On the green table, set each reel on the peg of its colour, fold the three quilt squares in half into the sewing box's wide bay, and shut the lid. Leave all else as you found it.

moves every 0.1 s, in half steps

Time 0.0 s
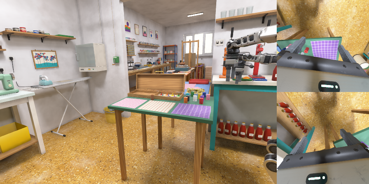C513 R717562561500600500429500429110e787515578 L646539480500600500429500429110e660479410

hold
B500500502
B501500507
B502500514
B504500522
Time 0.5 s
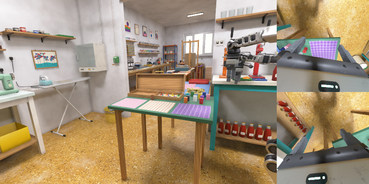C513 R714562560500600500431500427110e784515579 L645539477500600500431500427110e660479408

L499500498 B505500529
B506500535
R499500498 B506500541
B507501547
B508501553
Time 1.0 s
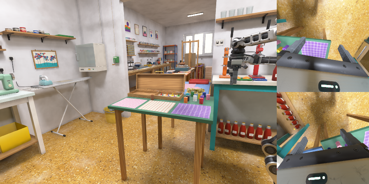C513 R698562553500600500442500419110e764515582 L641539462500600500442500419110e666479395

R497500499 B510500559
B510500564
L500500500 B511501568
L501500497 B511501572
B512501576
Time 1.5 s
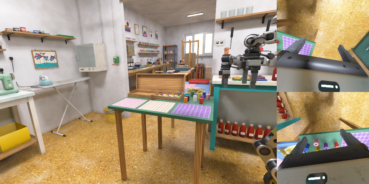C513 R669562534500600500466500406110e728515580 L640540430500600500466500406110e680479374

B512501578
B513501580
B513501582
B513501583
B513501583
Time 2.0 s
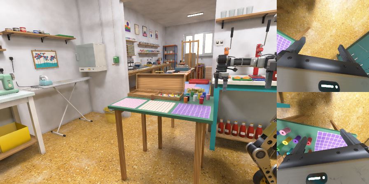C513 R646562507500600500494500400110e687515566 L647539400500600500494500400110e704479355

B513501583
B513501582
B512501581
B512501579
B512501576
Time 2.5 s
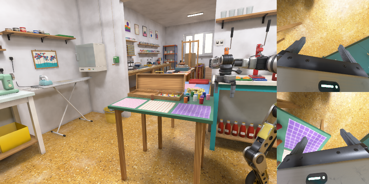C513 R630562467500600500527500404110e652515539 L667539366500600500528500404110e733479344

B512500572
B511500568
B510501564
B509501560
B508501555
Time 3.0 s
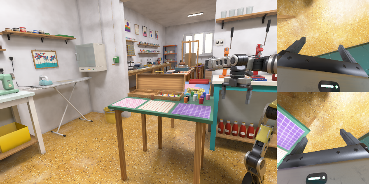C513 R628562436500600500550500414110e630515510 L688540347500600500550500414110e758479342

B508500549
B507500542
L498500501 B506500536
R499500503 B504500530
B503500523
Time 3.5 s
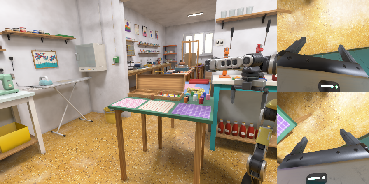C513 R629562418500600500562500422110e621515490 L702539339500600500562500422110e773479344

L498500501 B503500516
B502500508
B502500502
B508500500
B517500500
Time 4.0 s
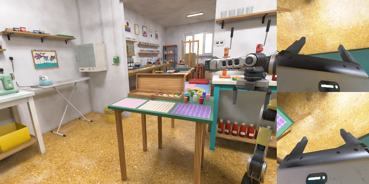C513 R628562415500600500564500423110e618515486 L702539337500600500564500423110e774479344

B528500500
B537500500
B545500500
B552500500
B558500500
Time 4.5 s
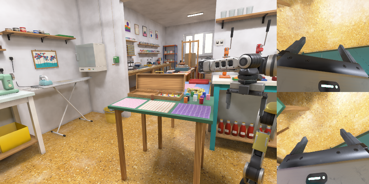C513 R610562399500600500564500423110e602515472 L684539322500600500564500423110e758479331

B563500500
B566500500
B567500500
B568500500
B567500500
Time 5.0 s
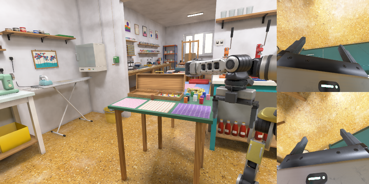C513 R585562378500600500564500423110e574515449 L658539301500600500564500423110e730479307

B564500500
B559500500
B554500500
B548500500
B540500500
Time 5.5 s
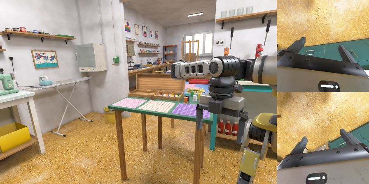C513 R560562358500600500564500423110e549515429 L634540280500600500564500423110e706479287

B532500500
B523500500
B513500500
B504500499
B503500494
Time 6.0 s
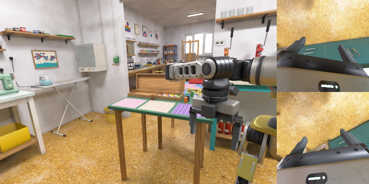C513 R552562351500600500564500423110e541515422 L625540273500600500564500423110e697479280

B508500485
B514500476
R496502502 L495502498 B519499468
R499500503 B523499461
B527499453
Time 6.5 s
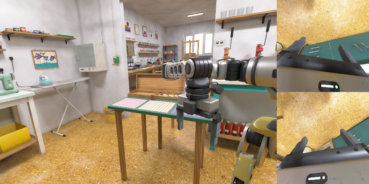C513 R542562358500600500556500417110e538515429 L607539273500600500556500417110e679479273

L498500501 B531499446
B534498440
L498500501 B537498434
R499500503 B540497429
B542497425
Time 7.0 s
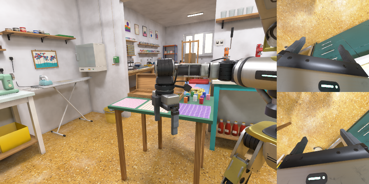C513 R518562379500600500532500405110e534515447 L559540280500600500532500405110e634478261

L498500501 B544497423
B545497421
B546496419
B546496418
B545497419
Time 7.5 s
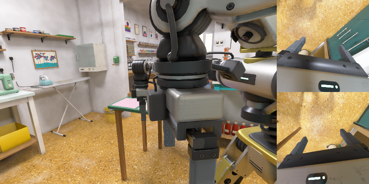C513 R499562410500600500502500400110e535515470 L508540304500600500502500400110e574478263

B544497421
B544497423
B542497426
B539497430
B536498436
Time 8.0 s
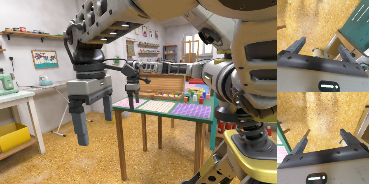C513 R491562443500600500474500404110e542515491 L469540338500600500474500404110e520478281

B533498441
B530499448
L502500499 B526499455
R499500498 B521499462
B517499470
